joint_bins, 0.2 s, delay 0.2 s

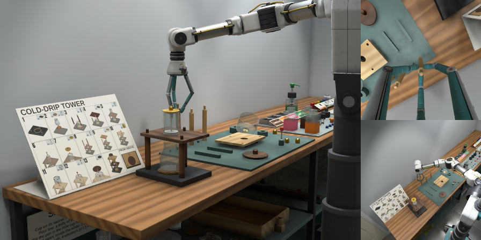R joints 80 32 -94 65 86 -79 19, 706 -268 176, 0 0 -100, 97 26 0, 14, tips 0 -13 198, 12 7 199, -11 7 199. Torso joints 533. Base. Camera -185 1524 518, 43 -88 -19, -90 -44 0

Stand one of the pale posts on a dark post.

130 133 130 150 127 123 145 0 128 128 128 128 128 128 128 128 128 128 128 128 128
